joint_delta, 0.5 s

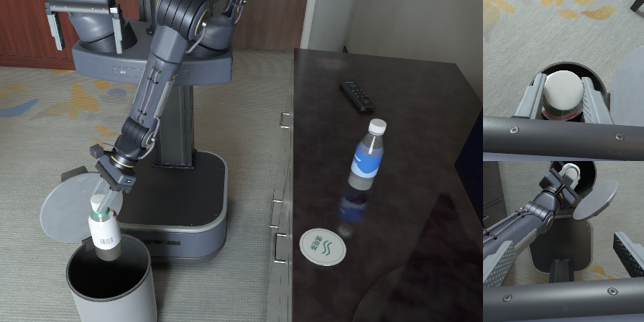R joints -46 29 -24 90 -7 71 27, 442 -61 1036, 0 0 -100, 0 -100 0, 110. L joints -16 86 0 90 -10 -21 -29, 494 -94 628, 39 -47 -79, -77 -63 0, 37. Torso joints 494. Camera 1255 233 1409, -78 3 -63, -1 100 6

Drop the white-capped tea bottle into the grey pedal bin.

R501501500502500498500500 L547684515312470508475492 T501
